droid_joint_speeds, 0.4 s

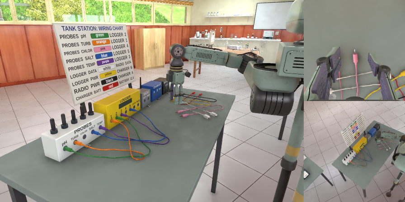R joints 81 97 -77 111 101 -99 -21, 637 -193 85, 1 0 -100, 79 -62 0, 56. Torso joints 616. Base. Camera 275 750 436, 44 -83 -34, -89 -47 0

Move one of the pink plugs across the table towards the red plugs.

[0.24, -0.05, -0.11, 0.04, -0.07, 0.09, -0.51, 0.54, 0.004, 0.000, 0.000, 0.000]
